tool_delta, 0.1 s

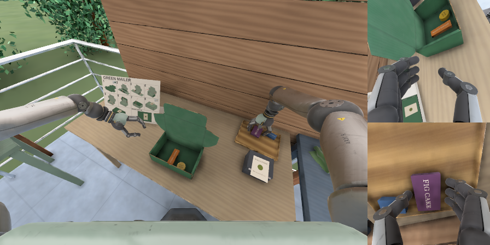R 493 659 501, 0 100 0, -77 0 63, 70, tips 0 -45 145, 23 43 146, 0 43 146, -23 42 146. L -245 547 422, 77 64 0, -49 59 -64, 39, tips 0 29 145, 23 -28 146, 0 -28 146, -23 -28 147. Base. Head 0 49. Camera 1463, 0 75 66, 100 0 0

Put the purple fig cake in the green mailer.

R500499501501500500491t500504500i500496500m500496500r500496500 L500500500500500500501t500500500i500500500m500500500r500500499 B500500500 E500500
